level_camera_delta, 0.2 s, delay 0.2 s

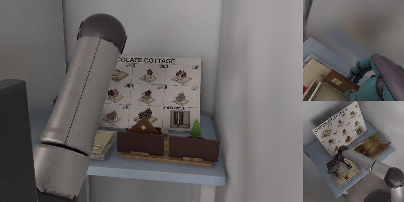R -289 361 948, -7 100 0, -99 -7 13, 21, tips 15 29 125, 24 65 126, 7 65 126, -10 41 61, -21 39 56. Base. Camera 430, 1 28 96, 100 -2 0

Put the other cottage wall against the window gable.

R517461500499513498499t500501500i500500500m500500500r500500503l500500501
